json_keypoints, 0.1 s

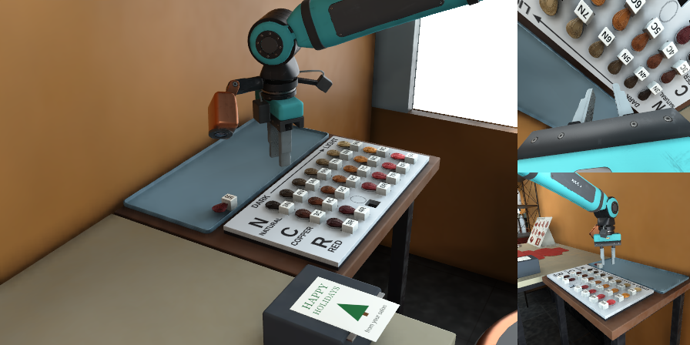R 681 -71 70, -1 -1 -100, -58 81 0, 33. Base. Camera 477 972 589, 20 -86 -46, -98 -21 -3
{"arm": {"points": [681.9, -70.6, 190.4, 696.6, -92.8, 70.4, 665.7, -49.9, 70.3]}, "base": [0.0, 0.0, 0.000]}

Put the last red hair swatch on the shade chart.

{"arm": {"points": [726.2, -15.1, 189.0, 747.4, -30.3, 68.9, 704.2, 0.3, 69.1]}}
